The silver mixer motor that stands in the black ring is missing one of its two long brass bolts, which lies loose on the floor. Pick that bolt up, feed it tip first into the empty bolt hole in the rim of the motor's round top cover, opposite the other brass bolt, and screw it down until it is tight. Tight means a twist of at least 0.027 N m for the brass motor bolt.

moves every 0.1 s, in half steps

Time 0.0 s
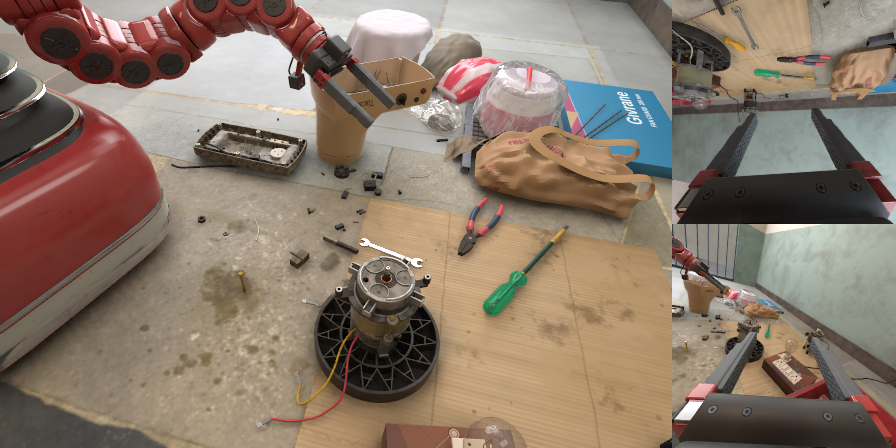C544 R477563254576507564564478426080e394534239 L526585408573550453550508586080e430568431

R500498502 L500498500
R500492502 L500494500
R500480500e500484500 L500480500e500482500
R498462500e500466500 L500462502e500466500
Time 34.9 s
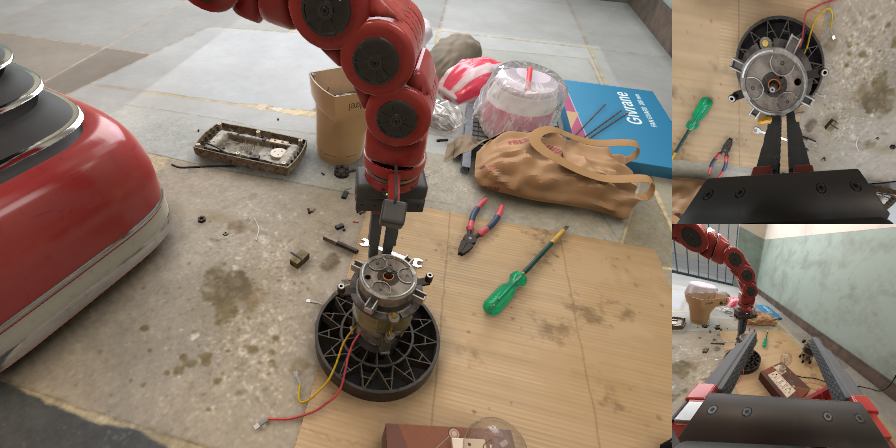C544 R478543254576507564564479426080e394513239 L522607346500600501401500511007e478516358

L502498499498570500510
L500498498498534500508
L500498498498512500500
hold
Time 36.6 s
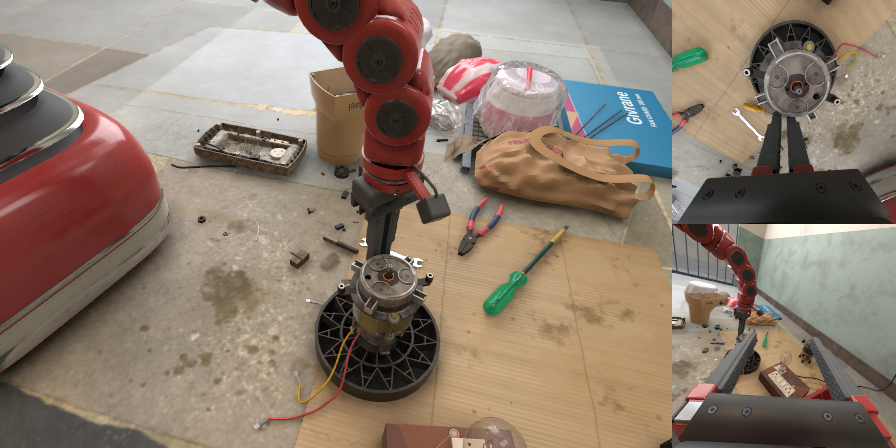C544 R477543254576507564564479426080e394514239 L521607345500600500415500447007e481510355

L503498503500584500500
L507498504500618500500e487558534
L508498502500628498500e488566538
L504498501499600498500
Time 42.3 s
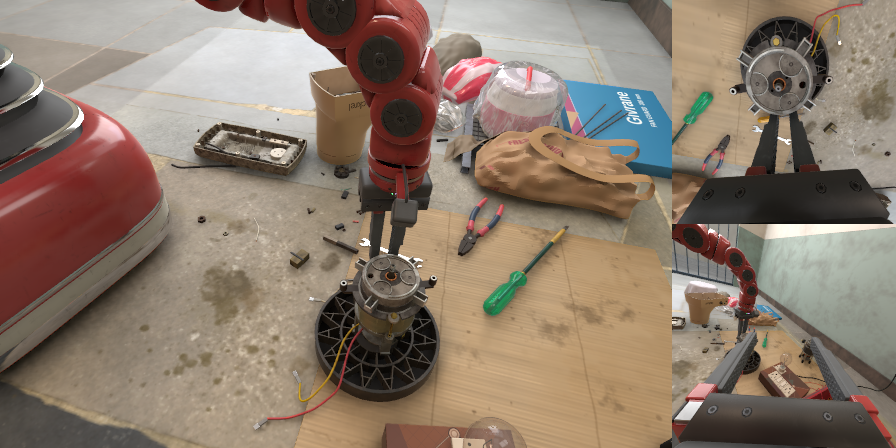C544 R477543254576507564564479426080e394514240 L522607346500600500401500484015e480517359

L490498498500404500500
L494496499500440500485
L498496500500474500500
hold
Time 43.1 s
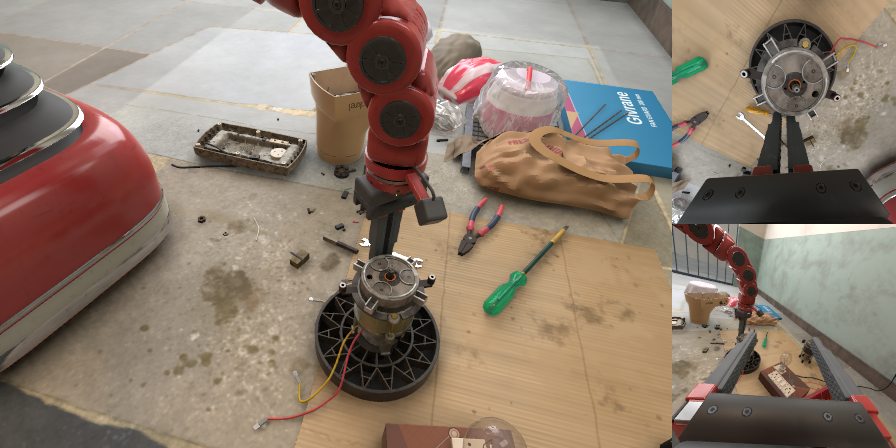C544 R477543254576507564564479426080e394514239 L522607346500600500408500462006e481511356

L506496501500618500500
L506496500500628500500
L504498499498600500500
L502498499496562499510
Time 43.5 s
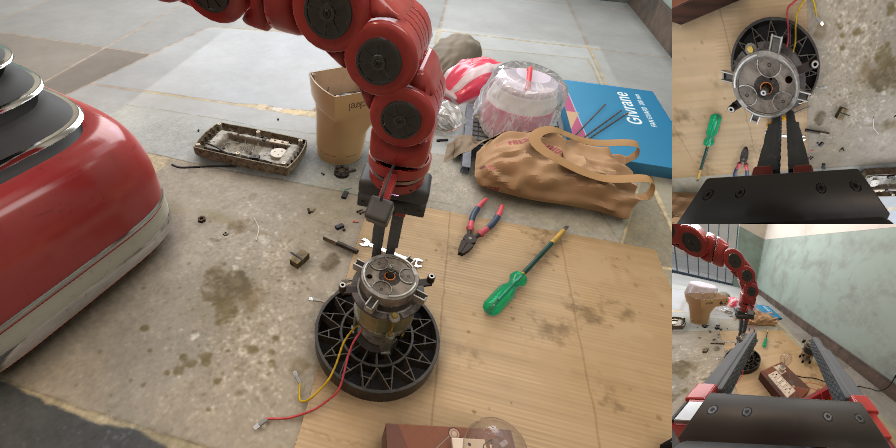C544 R477543254576507564564479426080e394514239 L523607346500600501405499530006e479520361

L502496499498528500509
hold
hold
hold
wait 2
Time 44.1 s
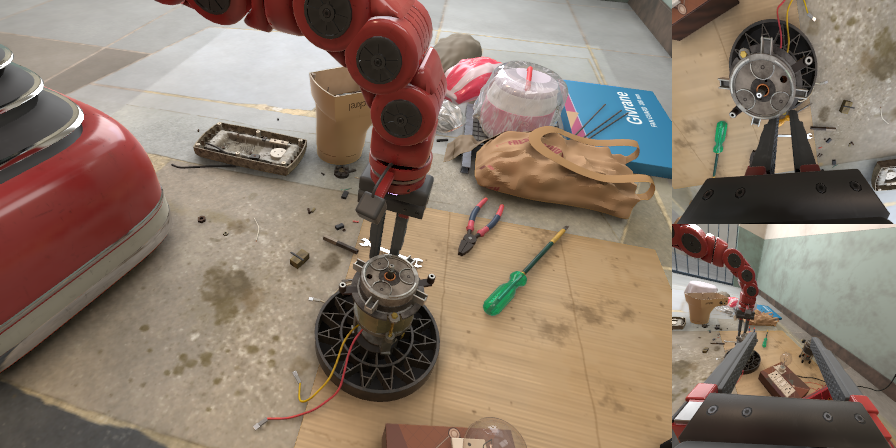C544 R477543254576507564564479426080e394514239 L523607346500600501407499537015e480521361

hold
L496498501499452498500
L493498502499404498500e494478482
L493498502498374500500
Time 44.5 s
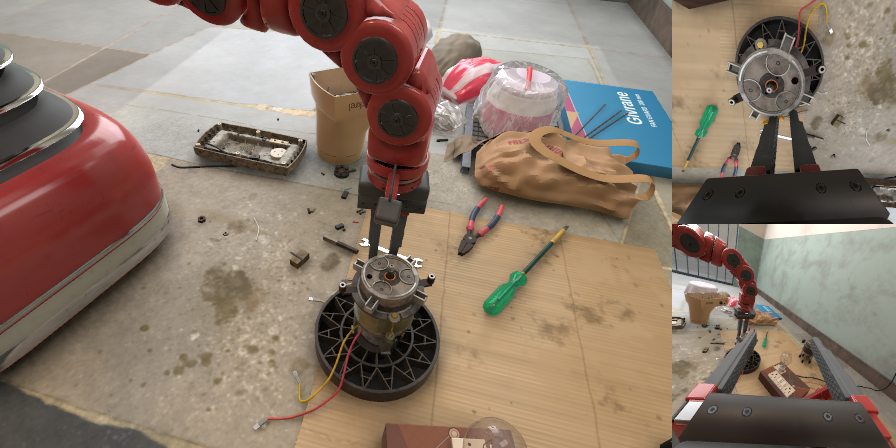C544 R477543254576507564564479426080e394514240 L523607346501600500400501502015e478520361

L492496500498374500500
L490498499500406502500
L492496498502444500485
L498496501502476500500
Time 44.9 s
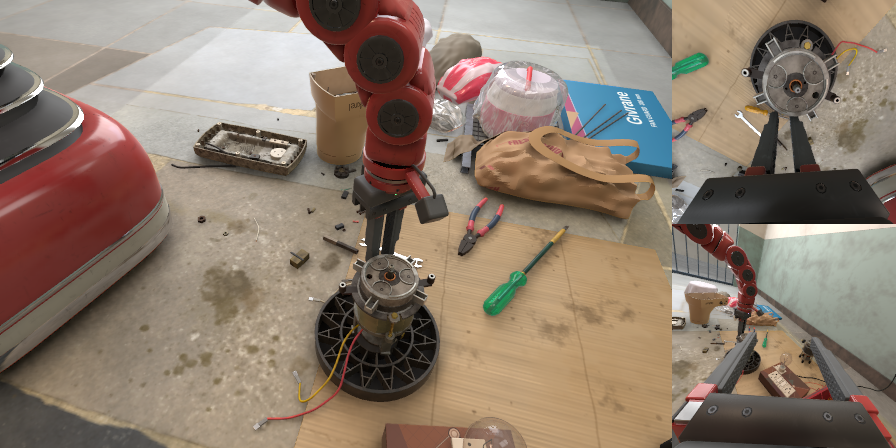C544 R477543254576507564564479426080e394514240 L521607345500600500413500450009e481511356

hold
L500498502500498500500
L500498502500504500500
L501498502500542500500
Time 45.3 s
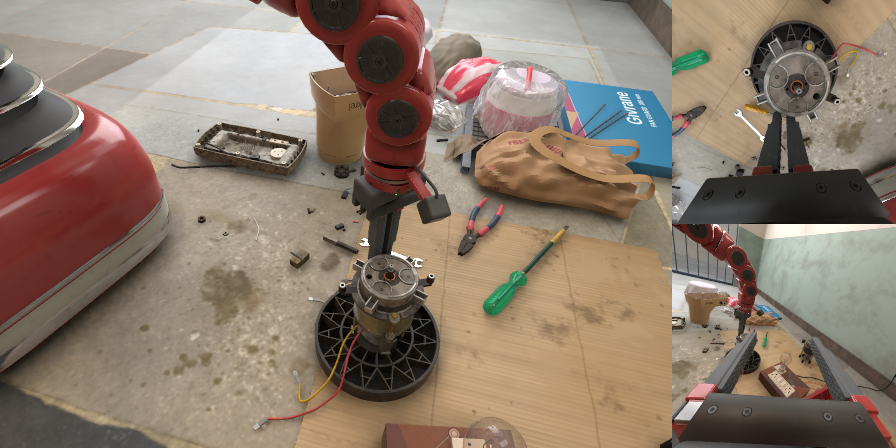C544 R477543254576507564564479426080e394514240 L521607345500600500413500450006e481511355

L505498503500588500500
L507498504500620500500
L506498501500626498500
L502498499498598500500
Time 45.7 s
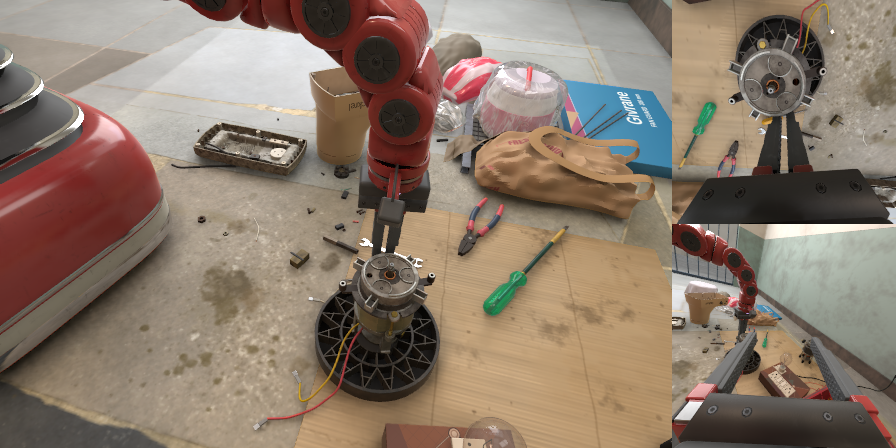C544 R478543254576507564564479426080e394514240 L522607346500600501402500518006e479519360

L500498498498558500510
L502498499498526500509
hold
hold
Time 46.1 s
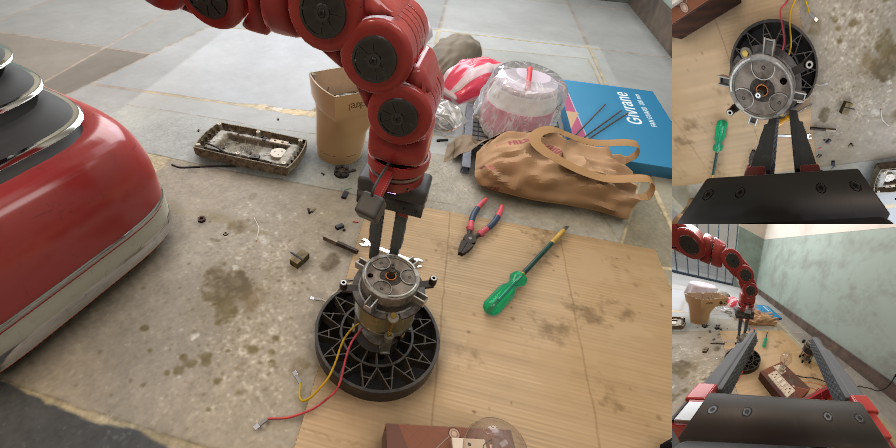C544 R477543254576507564564479426080e394514240 L523607346500600500407500536015e479522362

L498498501500494500500
L496498501500456500500
L494498500500412500500e503470474
L494498500500382500500
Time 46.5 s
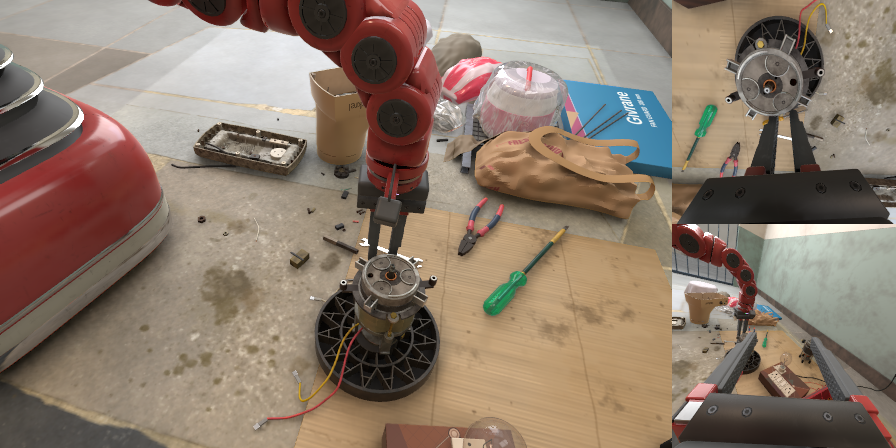C544 R477543254576507564564479426080e394514240 L522607346500600500400500503016e478521361

L492496498498376500500
L492496498500404500500
L493496496500442500484
L498496500500474500500
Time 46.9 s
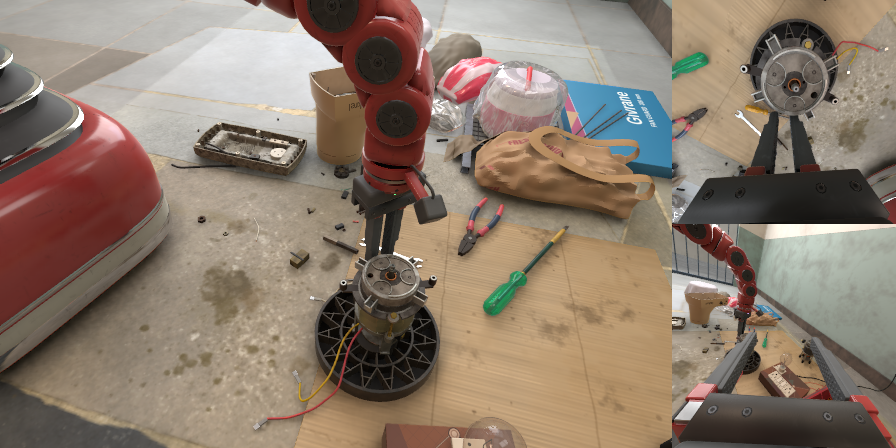C544 R477543254576507564564479426080e394514240 L521607346500600500413500450012e480511356

hold
L502496500500498500500
L501496502500502500500
L501496502500538500500
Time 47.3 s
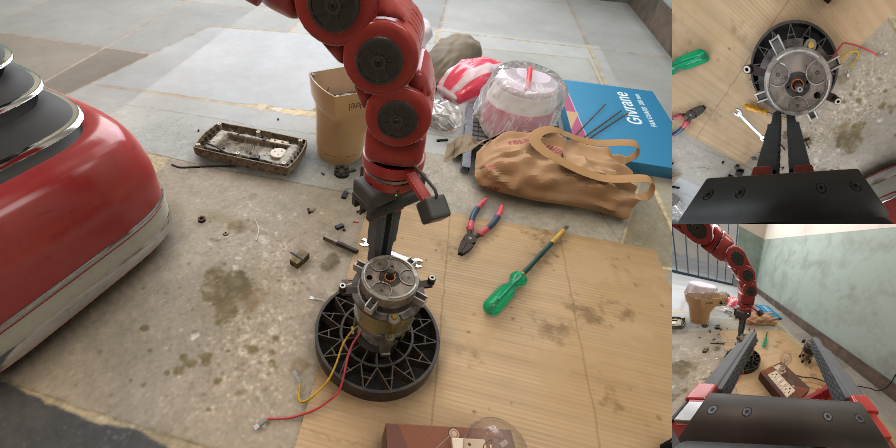C544 R477543254576507564564479426080e394514240 L521607346500600500414500450007e480511355

L505496503500584500500
L508496502500618500500
L506496500500626500500
L502496499498600500500
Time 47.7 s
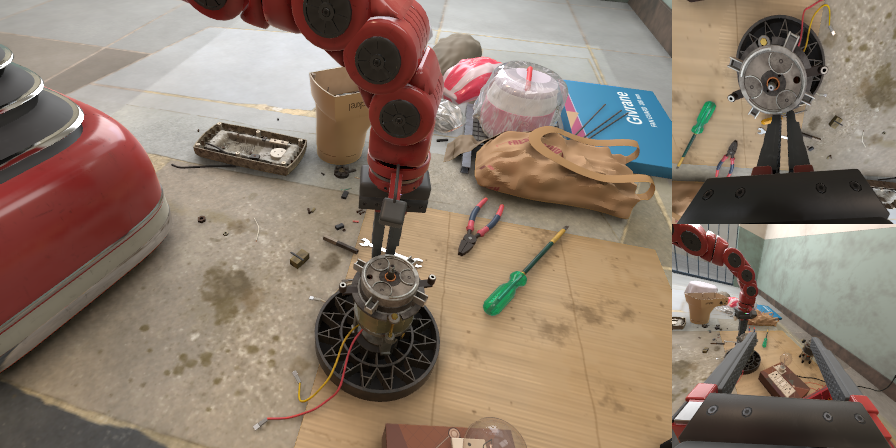C544 R478543254576507564564479426080e394514240 L522607346500600501401499517007e479519360

L500498500498562500510
L502496499498528500508
hold
hold
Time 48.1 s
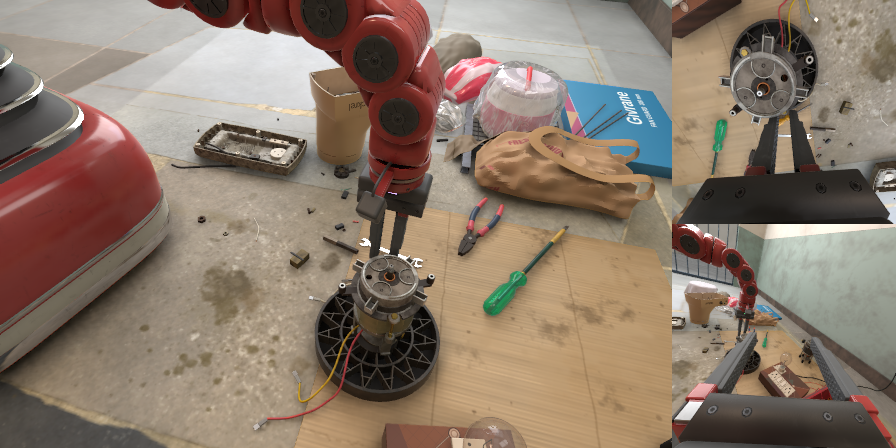C544 R477543254576507564564479426080e394514240 L523607346500600500407500536015e479522362

L498500501
hold
hold
hold
L496498499500454500500e499486487
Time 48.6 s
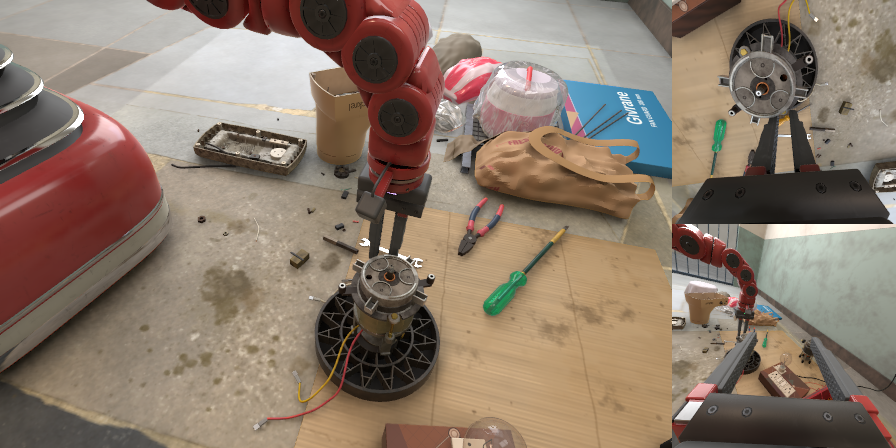C544 R477543254576507564564479426080e394514240 L523607346500600500406500534015e479522362

L494498499498406500500e501468473
L492496498498376500500
L492496498498376500500
L490496499500408500500
